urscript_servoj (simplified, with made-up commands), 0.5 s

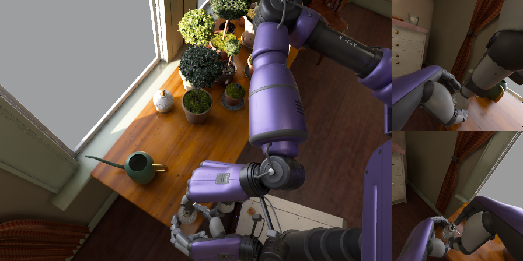R joints 101 18 -99 128 50 -84 114, 570 61 179, 0 20 -98, 100 8 2, 24, tips 26 46 217, 30 120 220, 4 72 126, -17 70 116, -37 68 105. L joints 0 12 -44 132 -41 -75 113, 614 79 40, 63 -51 -58, -63 -78 0, 63, tips 26 -35 218, 42 -123 219, 11 -124 219, -17 -75 98, -39 -73 89. Torso joints 398. Camera 599 203 1062, 8 -42 -90, -95 -30 5
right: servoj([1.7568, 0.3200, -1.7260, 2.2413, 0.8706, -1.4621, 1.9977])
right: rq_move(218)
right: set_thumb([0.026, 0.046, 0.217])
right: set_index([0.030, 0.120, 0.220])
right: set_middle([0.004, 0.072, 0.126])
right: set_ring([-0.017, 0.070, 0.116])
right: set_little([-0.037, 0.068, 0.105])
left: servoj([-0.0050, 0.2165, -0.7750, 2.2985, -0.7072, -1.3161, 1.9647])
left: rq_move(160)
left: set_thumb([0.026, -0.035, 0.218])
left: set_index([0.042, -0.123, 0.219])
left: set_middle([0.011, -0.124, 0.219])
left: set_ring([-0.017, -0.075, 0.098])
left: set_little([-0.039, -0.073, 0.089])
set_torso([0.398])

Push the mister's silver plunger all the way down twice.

right: servoj([1.7755, 0.3191, -1.7185, 2.2324, 0.9122, -1.4576, 1.9915])
right: set_index([0.032, 0.118, 0.220])
right: set_middle([0.002, 0.073, 0.128])
right: set_little([-0.036, 0.068, 0.105])
left: servoj([-0.0043, 0.2174, -0.7738, 2.3052, -0.7050, -1.3173, 1.9629])
left: rq_move(182)
left: set_thumb([0.028, -0.068, 0.211])
left: set_index([0.040, -0.109, 0.216])
left: set_middle([0.011, -0.109, 0.215])
left: set_ring([-0.018, -0.075, 0.098])
left: set_little([-0.038, -0.073, 0.089])
set_torso([0.395])
